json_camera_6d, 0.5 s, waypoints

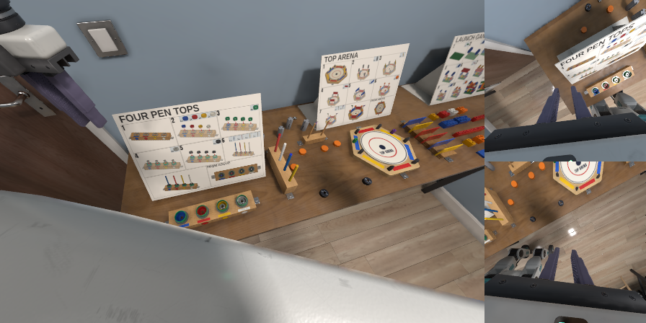R 459 55 267, 0 56 83, 94 29 -20, 30. L -342 -93 366, 0 56 83, 99 9 -6, 30. Base. Head 13 56. Camera 560, 0 -56 -83
{"right": {"position": [0.459, 0.055, 0.267], "rotation": [0.352, -0.777, 0.521, 0.936, 0.292, -0.197], "gripper": 0.030}, "left": {"position": [-0.342, -0.093, 0.366], "rotation": [0.109, -0.824, 0.555, 0.994, 0.088, -0.064], "gripper": 0.030}, "base": [0.000, 0.000, 0.000], "head": [0.218, 0.980]}

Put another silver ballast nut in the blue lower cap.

{"right": {"position": [0.458, 0.054, 0.268], "rotation": [0.352, -0.777, 0.521, 0.936, 0.291, -0.197], "gripper": 0.030}, "left": {"position": [-0.343, -0.092, 0.366], "rotation": [0.109, -0.824, 0.555, 0.994, 0.088, -0.065], "gripper": 0.030}, "base": [0.000, 0.000, 0.153], "head": [0.218, 0.980]}
